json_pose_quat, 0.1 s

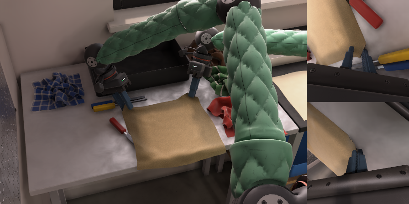R 727 279 23, -42 28 -87, 72 -48 -50, 2. L 678 522 24, -27 -42 -87, 47 73 -50, 22. Camera -356 519 943, 75 -7 -66, -9 -100 0
{"right": {"position": [0.727, 0.279, 0.023], "rotation": [0.228, -0.850, -0.458, 0.122], "gripper": 0.002}, "left": {"position": [0.678, 0.522, 0.024], "rotation": [0.072, -0.274, -0.926, 0.249], "gripper": 0.022}}

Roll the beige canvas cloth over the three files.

{"right": {"rotation": [0.228, -0.851, -0.458, 0.123], "gripper": 0.001}, "left": {"position": [0.680, 0.525, 0.031], "rotation": [0.069, -0.274, -0.927, 0.245]}}
